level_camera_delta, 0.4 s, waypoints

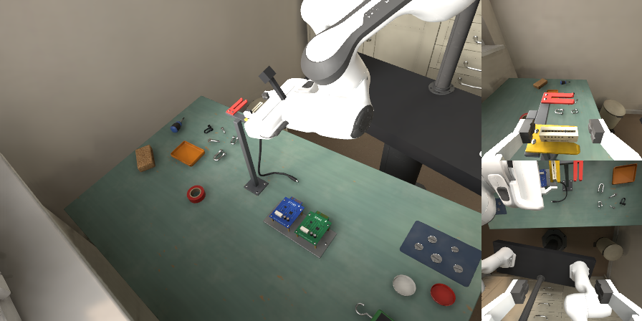R 38 300 806, 0 99 -12, -72 9 69, 80. L -62 505 635, -76 18 62, 63 0 78, 64. Camera 837, -16 74 66, 98 21 0

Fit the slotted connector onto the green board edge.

R500500500 L497514504513500516500
